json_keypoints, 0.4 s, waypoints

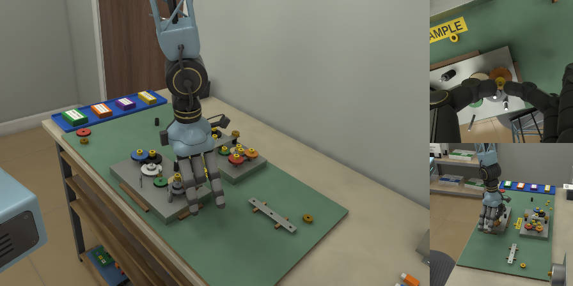R 557 -56 89, 10 -5 -99, -51 -86 -1, 8, tips 0 -18 158, 30 106 171, 0 13 160, -30 95 176. Camera 47 -420 596, 72 44 -54, 57 -82 10
{"arm": {"points": [544.9, -49.7, 208.4, 564.0, -43.7, 89.2, 549.6, -68.0, 89.0], "thumb": [0.0, -18.3, 158.1], "index": [30.3, 106.4, 171.3], "middle": [0.0, 13.2, 159.9], "ring": [-30.3, 94.7, 176.1]}}

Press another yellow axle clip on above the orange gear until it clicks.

{"arm": {"points": [544.6, -49.9, 200.3, 562.0, -47.4, 81.2, 551.7, -64.5, 81.0], "thumb": [0.0, -11.3, 154.1], "index": [30.3, 108.4, 170.0], "middle": [0.0, 3.3, 154.8], "ring": [-30.3, 94.6, 176.1]}}
